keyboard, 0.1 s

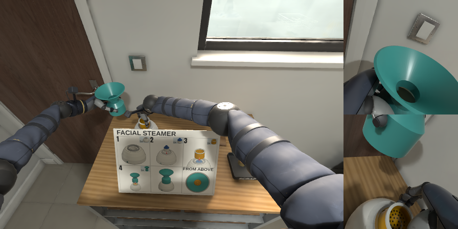R -148 607 557, 0 100 0, -51 0 86, 50, tips 15 14 124, 24 79 125, 7 79 125, -10 43 56, -22 42 51. L -268 492 560, 87 48 10, 11 0 -99, 72, tips 15 -6 124, 21 -93 125, 4 -95 125, -13 -95 122, -28 -90 109. Base. Head -12 45. Camera 729, 0 71 71, 100 0 0

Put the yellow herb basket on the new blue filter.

R> z5 thumb 0 -1 0 index 0 2 0 middle 0 2 0 L> x15
